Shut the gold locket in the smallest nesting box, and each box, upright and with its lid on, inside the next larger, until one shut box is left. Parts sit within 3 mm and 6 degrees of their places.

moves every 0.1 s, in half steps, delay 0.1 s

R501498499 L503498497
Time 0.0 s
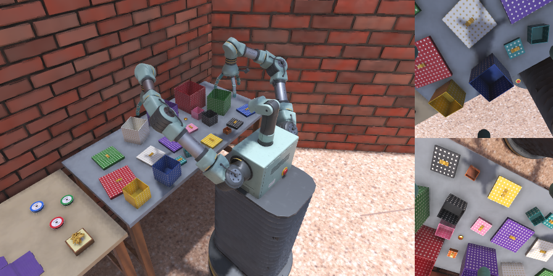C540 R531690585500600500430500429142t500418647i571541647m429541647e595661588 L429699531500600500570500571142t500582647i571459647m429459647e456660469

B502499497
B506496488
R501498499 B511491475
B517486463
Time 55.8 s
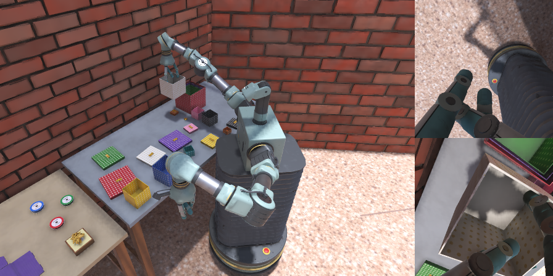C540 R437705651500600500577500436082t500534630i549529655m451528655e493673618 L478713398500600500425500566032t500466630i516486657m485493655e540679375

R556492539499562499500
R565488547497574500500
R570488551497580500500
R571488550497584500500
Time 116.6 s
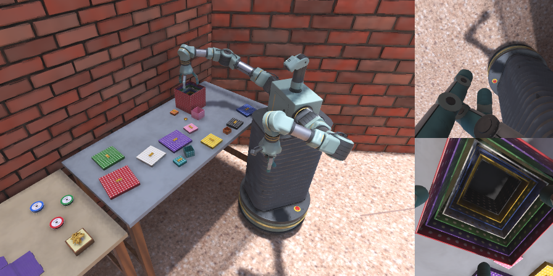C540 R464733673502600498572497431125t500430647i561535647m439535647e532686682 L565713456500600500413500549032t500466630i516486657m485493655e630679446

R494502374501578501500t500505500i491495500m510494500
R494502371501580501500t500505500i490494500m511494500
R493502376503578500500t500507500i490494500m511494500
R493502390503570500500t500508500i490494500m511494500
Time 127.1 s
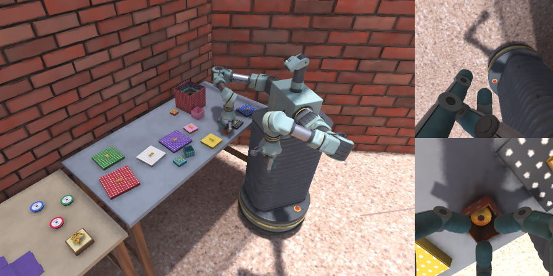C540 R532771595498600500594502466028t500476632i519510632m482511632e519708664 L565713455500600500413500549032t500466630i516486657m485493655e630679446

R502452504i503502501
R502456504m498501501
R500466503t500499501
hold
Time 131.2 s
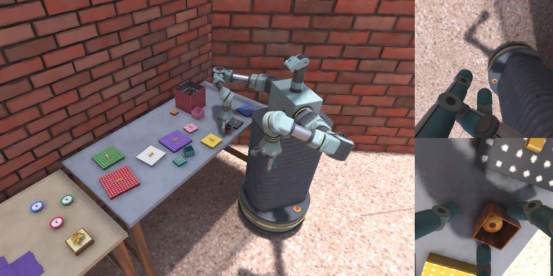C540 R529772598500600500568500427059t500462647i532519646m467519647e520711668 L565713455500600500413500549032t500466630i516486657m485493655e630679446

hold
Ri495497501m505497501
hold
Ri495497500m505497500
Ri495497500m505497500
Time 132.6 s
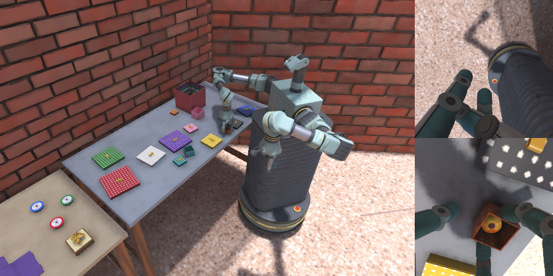C540 R529772598500600500568500427049t500462647i526514647m474515647e520711668 L565713455500600500413500549032t500466630i516486657m485493655e630679446

hold
R501480501
R501462501
R501444501
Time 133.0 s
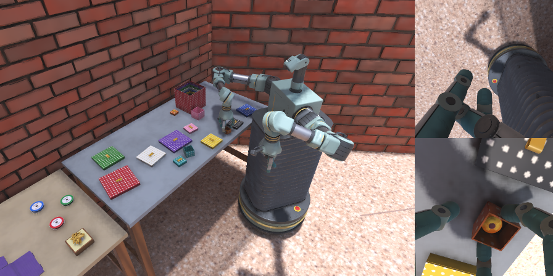C540 R529772598500600500568500427048t500462647i526514647m475515647e520711668 L565713455500600500413500549032t500466630i516486657m485493655e630679446

R501438501
R503446503
R503458503
R501476501
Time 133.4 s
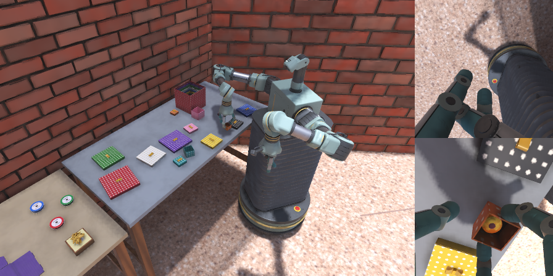C540 R529763598500600500568500427048t500462647i526514647m475515647e521705668 L565713455500600500413500549032t500466630i516486657m485493655e630679446

hold
hold
hold
B501501500
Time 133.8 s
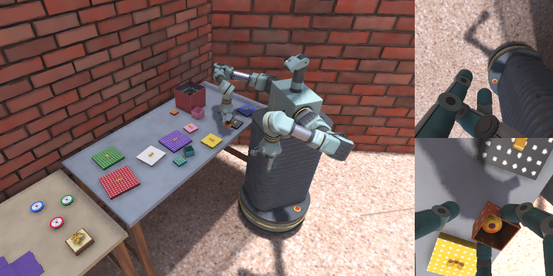C540 R529760598500600500568500427048t500462647i526514647m475515647e521704668 L565713455500600500413500549032t500466630i516486657m485493655e630679446

B506505496
R501498501 B515512489
B526521481
B536528474
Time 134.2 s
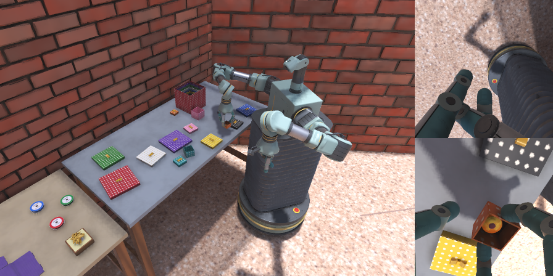C540 R527760597499600499566500425048t500462647i526514647m475515647e520704666 L560712454500600499414500551032t500466630i516486657m485493655e626679443

B544534470
B548537467
B549537466
B546535467
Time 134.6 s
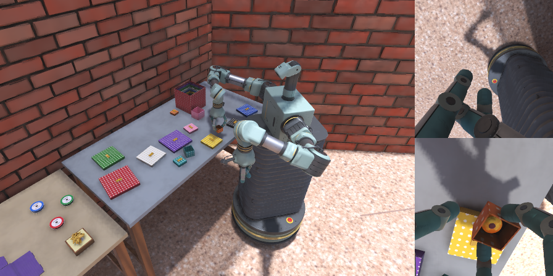C540 R513760586500600500559500419048t500462647i526514647m475515647e514704657 L532714440500600500419500558032t500466630i516486657m485493655e600679426

B541531471
B533526476
B524519483
B513511491
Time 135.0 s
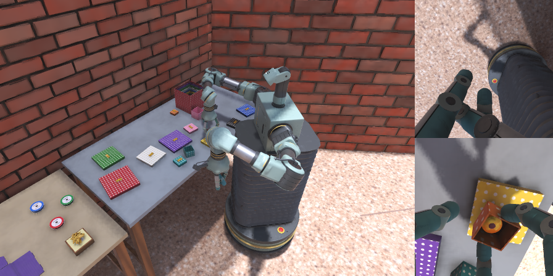C540 R501760579500600500552500415048t500462647i526514647m475515647e508704650 L508714432501600500424500565032t500466630i516486657m485493655e573679411

hold
hold
hold
hold
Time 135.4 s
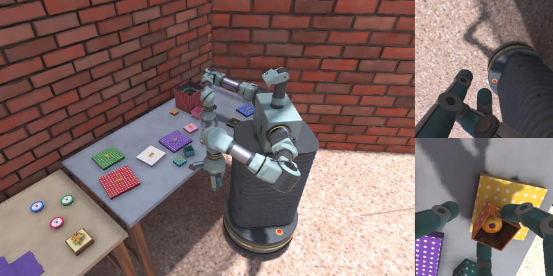C540 R501760578500600500552500414048t500462647i526514647m475515647e506704648 L507713431500600500425500566032t500466630i516486657m485493655e568679409

hold
hold
hold
hold
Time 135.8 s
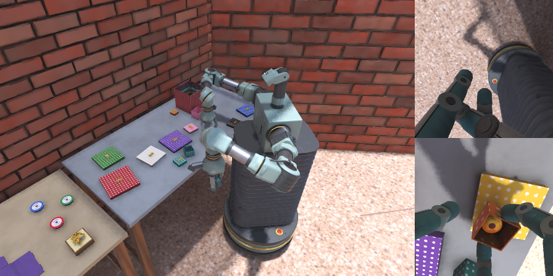C540 R500760578500600500552500414048t500462647i526514647m475515647e506704648 L505714431500600500425500566032t500466630i516486657m485493655e568679409

hold
hold
hold
hold
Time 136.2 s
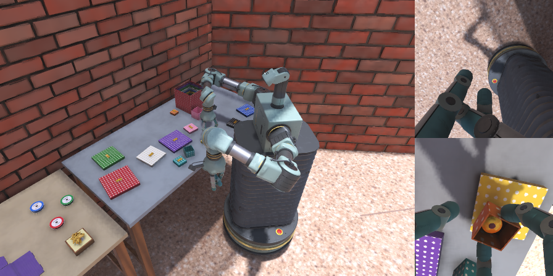C540 R500760578500600500552500414048t500462647i526514647m475515647e506704648 L506713431500600500425500566032t500466630i516486657m485493655e568679409

R490496488500502500500
R475494474500504500500
R452492449500508500500
R434490430500510500500
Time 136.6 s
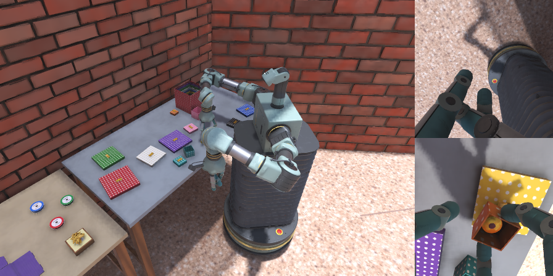C540 R497760575500600500550500414048t500462647i526514647m475515647e505704646 L506713431500600500425500566032t500466630i516486657m485493655e568679409

R419488414500512500500
R412488407500512500500
R414488411500512500500
R421488418499512501500
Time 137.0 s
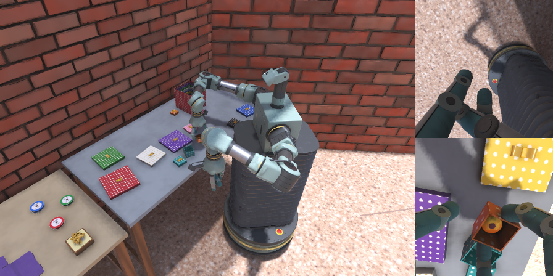C540 R483758560501600500544500410048t500462647i526514647m475515647e498702632 L506714431500600500425500566032t500466630i516486657m485493655e568679409

R435488431500510503500
R447492445500508503500
R465500464
R480508481499504501500
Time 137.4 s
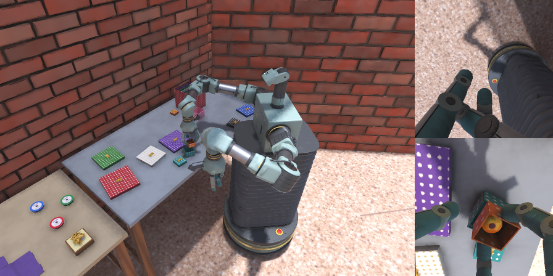C540 R472757549501600501539500408048t500462647i526514647m475515647e493700617 L506713431500600500425500566032t500466630i516486657m485493655e568679409

R493510493
hold
hold
hold
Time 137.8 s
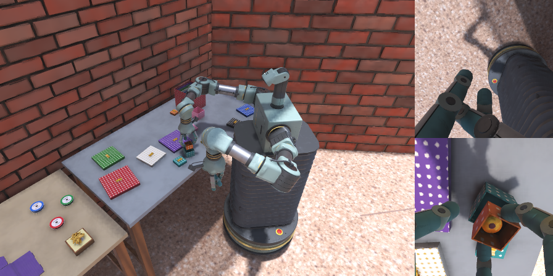C540 R470758547500600500538500407048t500462647i526514647m475515647e493701613 L506713431500600500425500566032t500466630i516486657m485493655e568679409

R503506500
R501514501
R501520501
R502520504
R502518504
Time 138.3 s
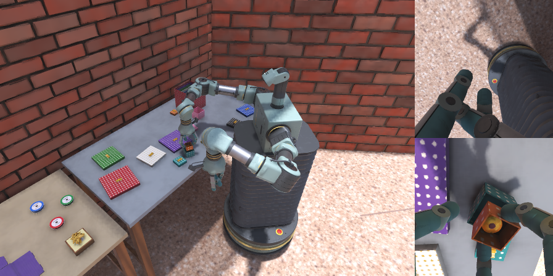C540 R470761546500600500538500408048t500462647i526514647m475515647e492703613 L506713431500600500425500566032t500466630i516486657m485493655e568679409

R502516504
R503514503
R503512503
R503508503
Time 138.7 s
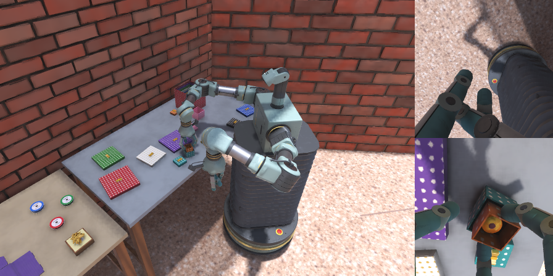C540 R470764547500600500538500408048t500462647i526514647m475515647e492705614 L506713431500600500425500566032t500466630i516486657m485493655e568679409

hold
hold
R501498501
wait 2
Ri505503500m495503500
hold
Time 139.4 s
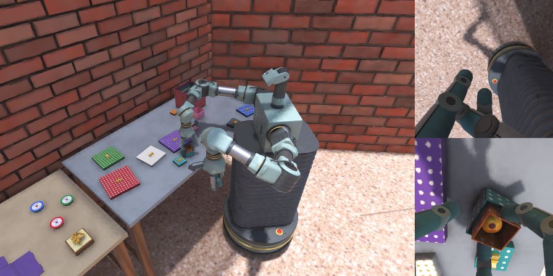C540 R470765547500600500538500407049t500462647i526514647m475515647e492706614 L506713431500600500425500566032t500466630i516486657m485493655e568679409

hold
Ri505503500m495503500
Ri505503500m494503500
hold
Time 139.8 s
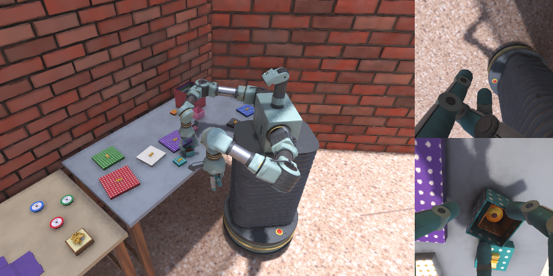C540 R470765547500600500538500407057t500462647i532518647m469518647e492706614 L506713431500600500425500566032t500466630i516486657m485493655e568679409

Ri502502500m498501500
Ri500501500
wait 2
R503484503
R503472503
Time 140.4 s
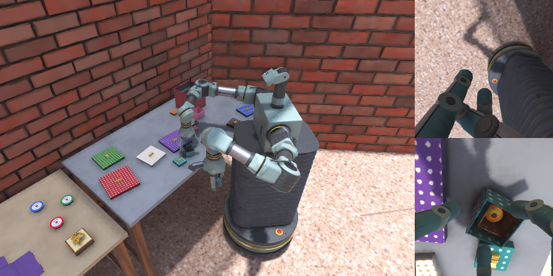C540 R470765547500600500538500408062t500462647i534520647m466520647e492706614 L506713431500600500425500566032t500466630i516486657m485493655e568679409

R501460501
R501458501
R501462501
R501470501
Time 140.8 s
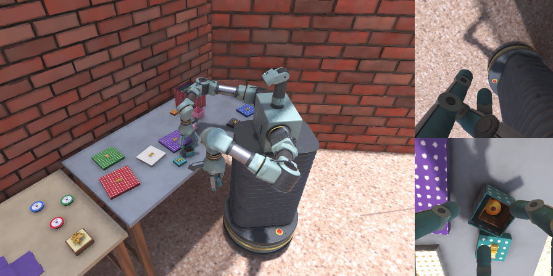C540 R470759547500600500538500407062t500462647i534520647m466520647e493703614 L506713431500600500425500566032t500466630i516486657m485493655e568679409

R503482503
hold
hold
hold
